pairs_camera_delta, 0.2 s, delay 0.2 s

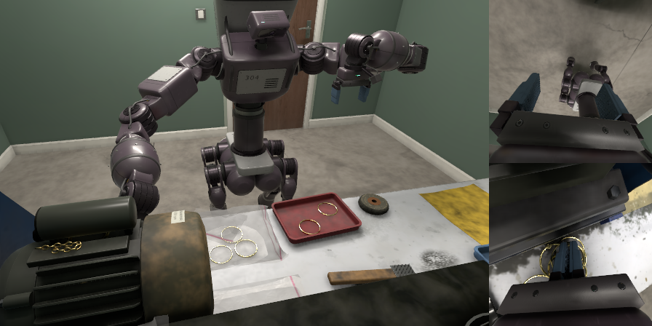R -302 247 692, -31 95 -7, -94 -31 -16, 3. L 365 -227 1030, -1 85 52, -98 11 -18, 94. Camera 615, 1 -85 -52

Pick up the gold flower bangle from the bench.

R: position x=+6 y=-16 z=+2 grip=-3
